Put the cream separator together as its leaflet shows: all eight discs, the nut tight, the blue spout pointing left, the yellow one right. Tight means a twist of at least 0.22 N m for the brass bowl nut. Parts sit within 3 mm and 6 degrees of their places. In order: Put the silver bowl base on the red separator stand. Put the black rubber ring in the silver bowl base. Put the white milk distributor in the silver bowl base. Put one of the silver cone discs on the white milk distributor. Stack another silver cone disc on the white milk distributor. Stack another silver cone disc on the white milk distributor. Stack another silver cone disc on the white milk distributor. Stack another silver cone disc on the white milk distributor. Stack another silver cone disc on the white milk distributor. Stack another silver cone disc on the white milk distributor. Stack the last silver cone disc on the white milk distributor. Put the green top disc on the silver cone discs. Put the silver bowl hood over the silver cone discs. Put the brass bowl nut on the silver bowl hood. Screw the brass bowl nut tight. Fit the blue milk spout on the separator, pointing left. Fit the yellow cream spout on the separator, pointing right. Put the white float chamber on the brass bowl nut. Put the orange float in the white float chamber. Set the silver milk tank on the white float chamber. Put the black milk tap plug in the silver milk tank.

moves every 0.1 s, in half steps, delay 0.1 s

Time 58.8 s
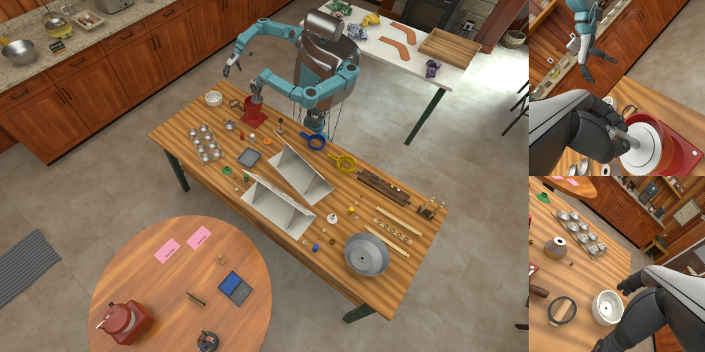C558 R444824665500600500418500443096t515488623i521606624m504606625e497787743 L483817609500600499563499422007t515464623i524441625m506442624e558775549

L476502524e476492536
L492498506500502502500
hold
hold
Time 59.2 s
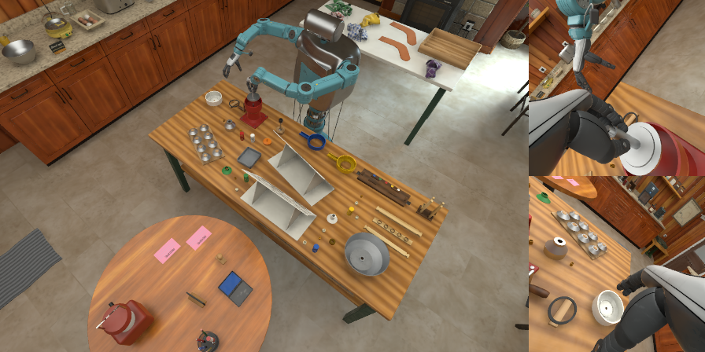C558 R444824665500600500418500442096t515488623i521606624m504606625e497787743 L478818613500600500558500418007t515464623i524441625m506442624e552775558

hold
L498500498
L496500494502500500500e500494500
hold
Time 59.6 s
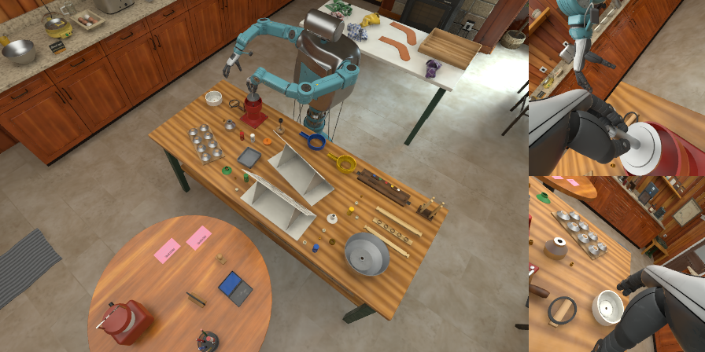C558 R444824665500600500418500442096t515488623i521606624m504606625e497787743 L478818613500600500558500418007t515464623i524441625m506442624e553775558

hold
L500500500
hold
hold
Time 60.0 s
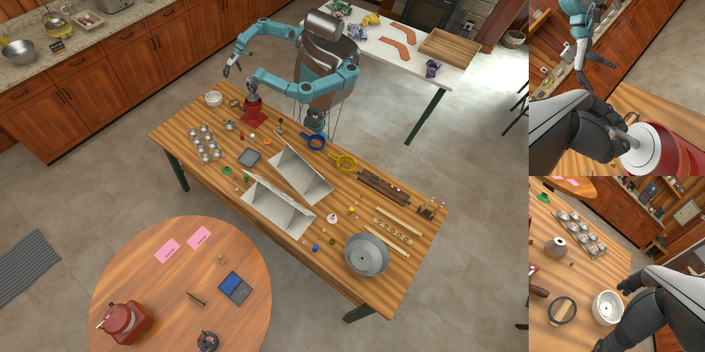C558 R444824665500600500418500442096t515488623i521606624m504606625e497787743 L478818612500600501558501418007t515464623i524441625m506442624e553774558

L502516498502500502500
L504534496504500504500
L504542494504500504500
L502540496
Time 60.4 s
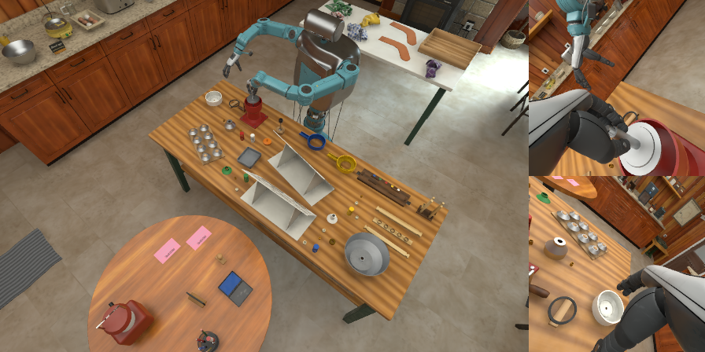C558 R444824665500600500418500442096t515488623i521606624m504606625e497787743 L478823612498600502558503418007t515464623i524441625m506442624e553777557

L500530500
L500518502
hold
hold
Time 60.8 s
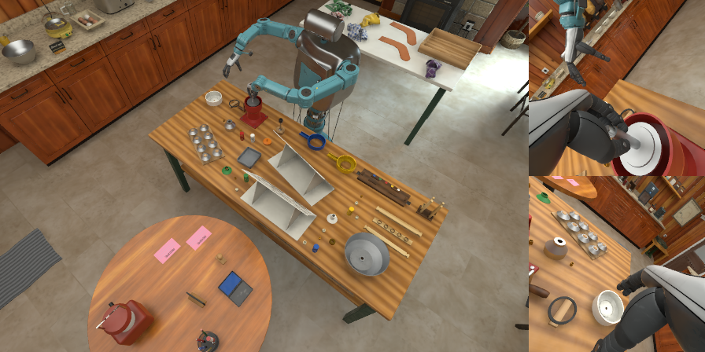C558 R444824665500600500418500442096t515488623i521606624m504606625e497787743 L478829612498600503558504418007t515464623i524441625m506442624e554781556

hold
L500502500
L500506500
L500510500
L500512500
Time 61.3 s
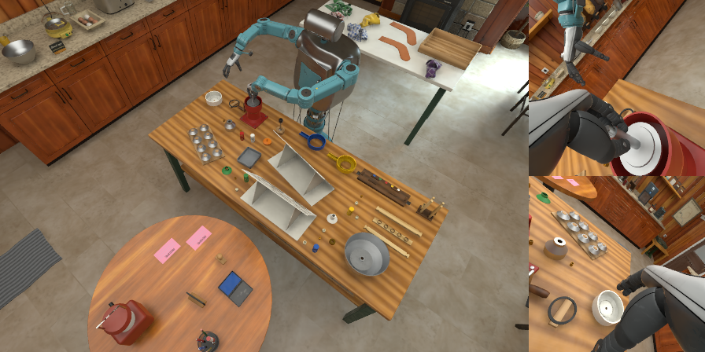C558 R444824665500600500418500442096t515488623i521606624m504606625e497787743 L478830612497600503558504418007t515464623i524441625m506442624e554782556

L500510500
L500508500t501491497i498506498m500504498
Lt500497499i499502499m500501499
Lt500501500i500499500m500499500
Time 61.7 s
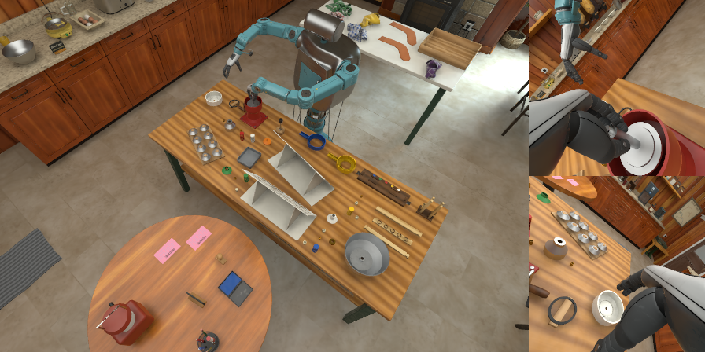C558 R444824665500600500418500442096t515488623i521606624m504606625e497787743 L478832612497600503558504418007t515464623i524441625m506443624e554783557

Lt500501500i500499500m500498500
Lt500502500i500498500m500498500
Lt500502500i500498500m500497500
Lt500506500i500494500m500494500
Lt500507500i500493500m500493501
Li500495500
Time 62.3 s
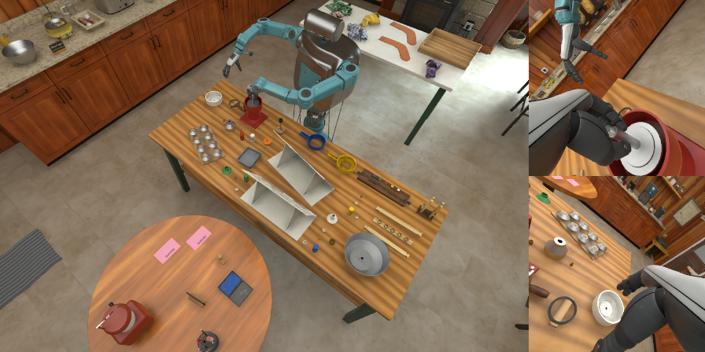C558 R444824665500600500418500442096t515488623i521606624m504606625e497787743 L478832612497600503558504418015t515468624i524437625m506438624e554783557

Lt500504500m501497501
Lt500502501m501498501
hold
Lm500499500
Lt501500500
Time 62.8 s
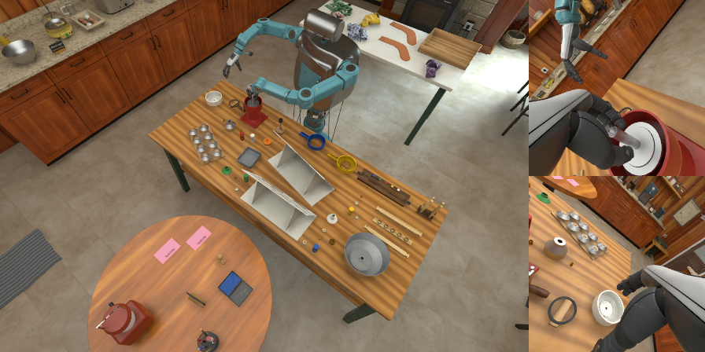C558 R444824665500600500418500442096t515488623i521606624m504606625e497787743 L478832612497600503558504418027t515474624i524432625m506432625e554783557

hold
hold
hold
Ri501500500
Ri502500500m501500500
Rm502500500
Ri502500500m502500500
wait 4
R498516484500488500500t500504501i500495501m500495500 L500470500500496500500e500476494
R496534468500474500500 L500438500500492500500e500458490
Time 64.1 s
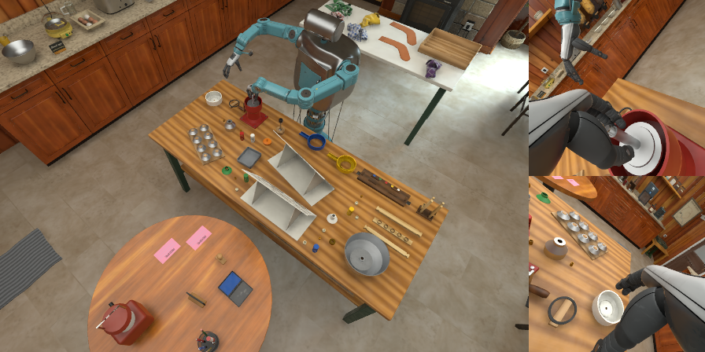C558 R444824665500600500418500442096t515488623i524605624m506606625e497787743 L478832612497600503558504418027t515474624i524432625m506432625e554783557

R494544460500466500500t500504501m500495500 L504422494500490500500e502450486
R494546458500462500500t500505501i500498500m500499500 L510422486500490498500
R494548458500462500500t500501500i499500500m500499500 L530434460500488498500
R496552458500462500500i500501500 L550450434500486498500
